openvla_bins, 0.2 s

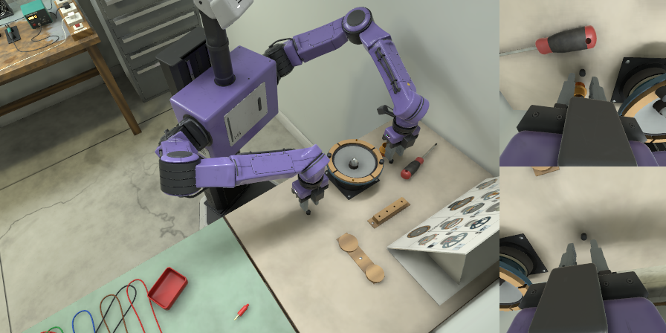R 182 111 1070, 11 59 80, -86 46 -22, 30. L 478 -44 1158, 10 59 80, -92 35 -15, 30. Base. Camera 1000, -10 -59 -80

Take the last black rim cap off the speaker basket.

131 103 114 131 145 150 81 123 117 108 130 140 145 81 128 128 128
